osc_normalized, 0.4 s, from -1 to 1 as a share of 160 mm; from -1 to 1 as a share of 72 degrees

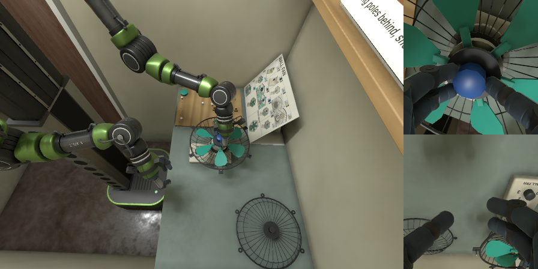R 375 -241 224, 34 7 -94, -21 98 0, 34, tips 0 -26 146, 12 25 146, -12 25 147. L 581 -56 189, -3 13 -99, 24 -96 -14, 25, tips 0 22 145, 12 -21 146, -12 -21 146. Base. Camera 508 -451 877, -1 51 -86, 100 3 0

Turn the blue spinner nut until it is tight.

[-0.001, -0.002, 0.000, 0.000, 0.000, 0.000, 0.46, 0.000, 0.000, 0.000, 0.000, 0.000, 0.000, 0.000, 0.000, 0.000, -0.012, 0.003, -0.001, -0.003, -0.001, -0.621, 0.84, 0.000, 0.000, 0.000, 0.000, 0.000, 0.000, 0.000, 0.000, 0.000, 0.000, 0.000, 0.000]
